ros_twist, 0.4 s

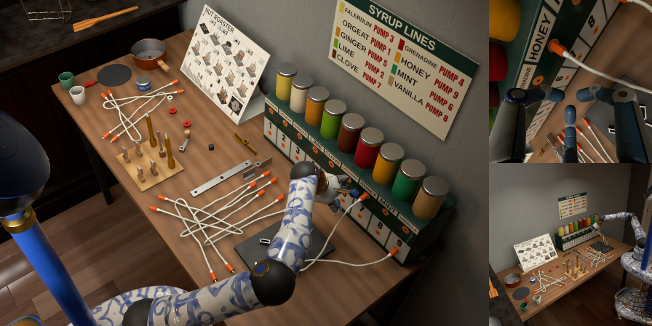R 706 33 170, 58 -1 -81, -81 0 -58, 21, tips 0 -18 132, 16 9 132, -16 9 132. Base. Camera -20 -502 1324, 38 53 -76, 81 -59 0

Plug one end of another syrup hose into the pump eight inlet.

twist: {linear: {x: -0.083, y: 0.178, z: -0.116}, angular: {x: 0.01, y: 0.00, z: 0.04}}
gripper: {position: 0.020}
thumb: {thumb_x: 0.000, thumb_y: 0.000, thumb_z: 0.000}
index: {index_x: 0.000, index_y: 0.000, index_z: 0.000}
middle: {middle_x: 0.000, middle_y: 0.000, middle_z: 0.000}
cmd_vel: {linear: {x: 0.000, y: 0.000}, angular: {z: 0.000}}
